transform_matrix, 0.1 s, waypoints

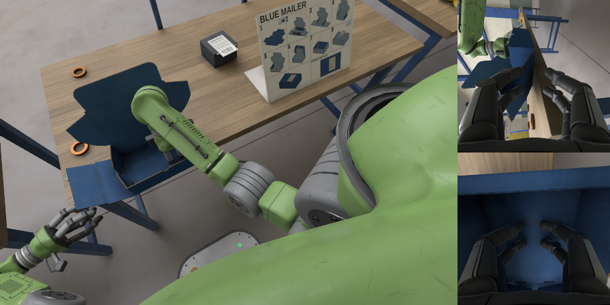R 479 -31 816, 2 0 -100, -100 0 -2, 23, tips 18 -21 145, 18 18 144, -18 19 144, -18 -20 145. L 405 258 822, 30 -94 -15, -5 14 -99, 34, tips 18 25 147, 18 -25 147, -18 -25 146, -18 25 147. Base. Camera 85 -29 1483, 40 -22 -89, -48 -88 0
right matrix: 0.001 -1.000 0.019 0.479 -1.000 -0.001 0.001 -0.031 -0.001 -0.019 -1.000 0.816; gripper: 0.023; thumb: 0.018 -0.021 0.145; index: 0.018 0.018 0.144; middle: -0.018 0.019 0.144; ring: -0.018 -0.020 0.145
left matrix: -0.954 -0.048 0.297 0.405 -0.301 0.138 -0.944 0.258 0.005 -0.989 -0.146 0.822; gripper: 0.034; thumb: 0.018 0.025 0.147; index: 0.018 -0.025 0.147; middle: -0.018 -0.025 0.146; ring: -0.018 0.025 0.147
base: 0.000 0.000 0.000

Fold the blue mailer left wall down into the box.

right matrix: -0.010 -1.000 -0.001 0.476 -1.000 0.010 0.006 -0.031 -0.006 0.001 -1.000 0.805; gripper: 0.031; thumb: 0.018 -0.023 0.146; index: 0.018 0.024 0.147; middle: -0.018 0.024 0.146; ring: -0.018 -0.023 0.146
left matrix: -0.995 -0.027 0.092 0.456 -0.096 0.191 -0.977 0.222 0.009 -0.981 -0.193 0.864; thumb: 0.018 0.026 0.147; index: 0.018 -0.026 0.147; middle: -0.018 -0.026 0.147
